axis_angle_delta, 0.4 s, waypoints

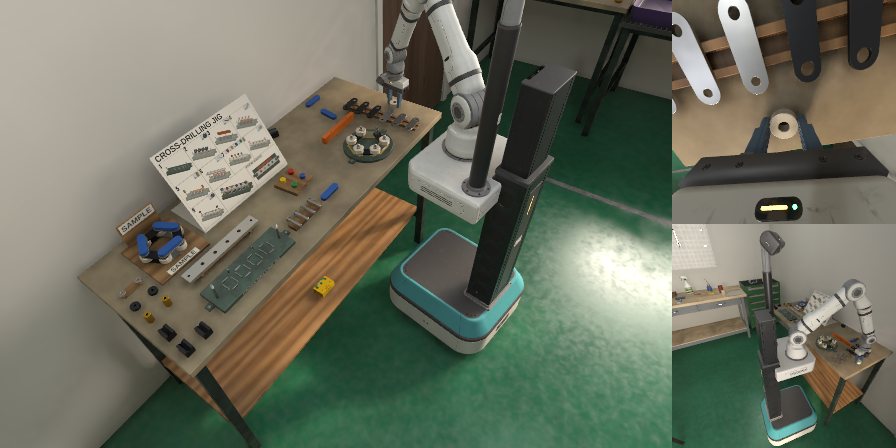R 513 -160 16, 0 0 -100, 100 3 0, 38. Base. Camera -546 1135 1136, 51 -43 -75, -71 -70 -8

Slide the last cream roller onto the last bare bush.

position: -0.2 0.5 5.0; rotation: -0.23 -0.97 0.04 0.1; gripper: 2.8
base: 0.0 0.0 0.0
